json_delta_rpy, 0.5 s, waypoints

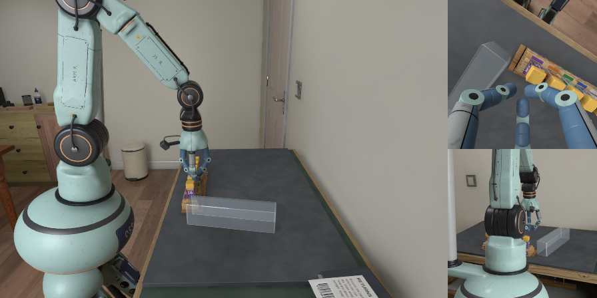R 286 40 140, 1 1 -100, 2 100 1, 12, tips 0 -18 146, 11 5 145, -10 6 145. Base. Camera 383 -762 529, -1 93 -36, 100 0 -2

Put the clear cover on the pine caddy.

{"arm": {"position": {"x": 109.2, "y": -69.8, "z": -18.7}, "rotation": {"roll": -0.2, "pitch": -0.2, "yaw": -9.4}, "grip": 0.66, "thumb": {"thumb_x": 0.0, "thumb_y": -36.8, "thumb_z": 0.5}, "index": {"index_x": 35.9, "index_y": 21.9, "index_z": 2.0}, "middle": {"middle_x": -38.4, "middle_y": 21.3, "middle_z": 1.6}}, "base": {"forward": 0.0, "left": 0.1, "turn_left": 0.0}}
